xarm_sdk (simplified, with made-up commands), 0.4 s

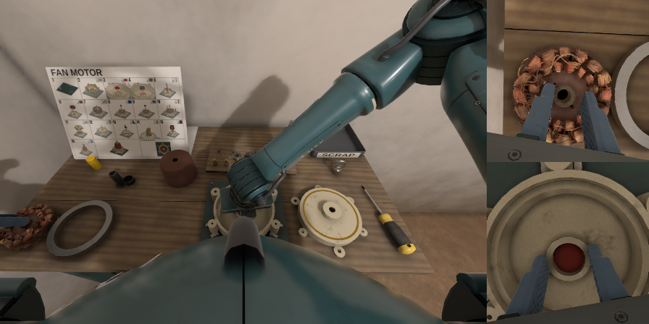R 337 -2 40, 25 3 -97, 13 -99 0, 42. L 295 572 57, 41 -10 -91, -20 -98 2, 28. Base. Head 0 49. Camera 108 0 491, 66 0 -75, 0 -100 0
right.set_servo_cartesian([336.7, -2.0, 40.0, -179.9, -14.4, 7.7])
right.set_gripper_position(321)
left.set_servo_cartesian([295.3, 572.2, 57.3, 178.7, -24.8, -11.3])
left.set_gripper_position(219)
base.move(0.0, 0.0, 0.0)
head.move(0.1, 48.6)

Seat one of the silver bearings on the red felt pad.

right.set_servo_cartesian([356.0, -0.2, 92.3, -179.9, -13.9, 9.2])
left.set_servo_cartesian([295.3, 572.3, 57.3, 178.7, -24.8, -11.3])
base.move(-0.1, -0.1, 0.0)
